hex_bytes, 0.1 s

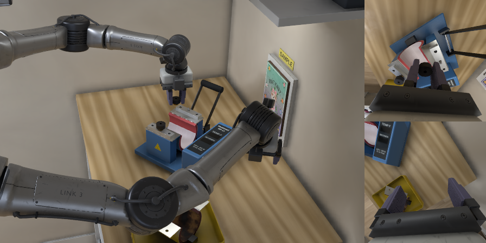R 199 768 1003, 8 88 47, 98 0 -17, 94. L -6 828 1363, 0 100 0, 97 0 22, 28. Camera 1003, 1 56 83, 100 -2 0

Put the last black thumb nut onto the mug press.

8008008008008008000037DE8807DC80A7F75E9FFF
